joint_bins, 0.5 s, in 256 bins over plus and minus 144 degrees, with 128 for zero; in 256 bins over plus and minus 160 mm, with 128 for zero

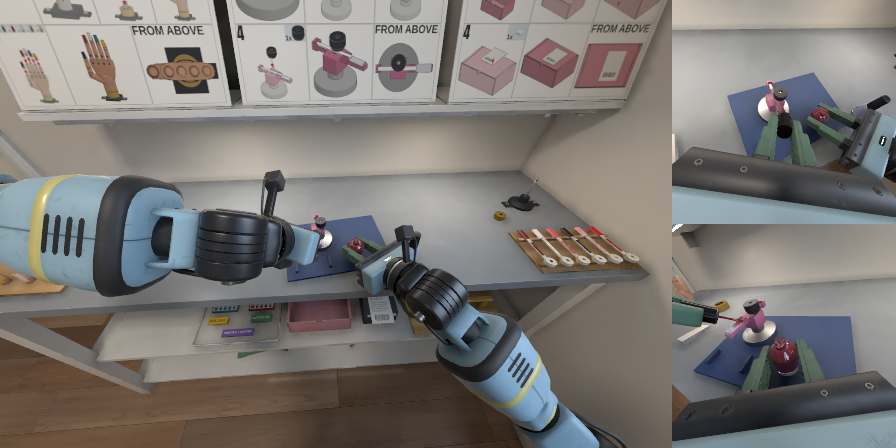R joints 53 21 -34 119 -164 48 15, 575 -54 811, 79 53 -30, 56 -83 1, 34. L joints 133 33 -104 124 -138 63 82, 547 42 878, 68 -32 -66, -42 -91 0, 19. Torso joints 301. Base. Head -1 43. Camera 228 -2 1207, 73 -2 -68, -3 -100 0

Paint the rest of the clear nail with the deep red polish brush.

128 128 128 128 128 127 128 45 127 128 128 130 127 130 129 18 131 128 128 128 128 128
